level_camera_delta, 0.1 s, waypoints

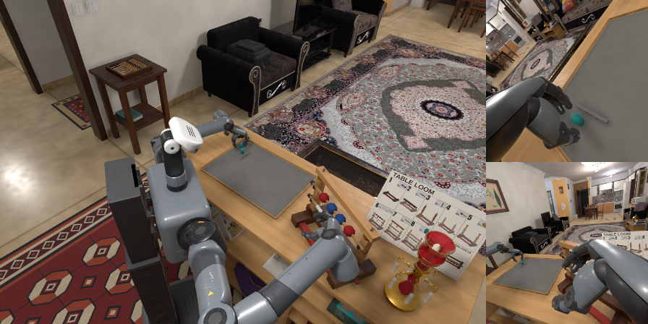R 242 844 643, -47 66 59, 66 -17 73, 55, tips 17 11 124, 27 82 124, 6 83 124, -13 40 66. L 6 1146 1445, 0 100 -1, -94 0 -34, 37, tips 17 -20 124, 26 -73 125, 6 -74 124, -13 -40 67. Base. Camera 1223, 1 66 75, 100 -2 0

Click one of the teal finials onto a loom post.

R500500499500500500499t500500500i500500500r500500500 L501505500501500500499t500500501i500500500m500500499r500500500 B500500500
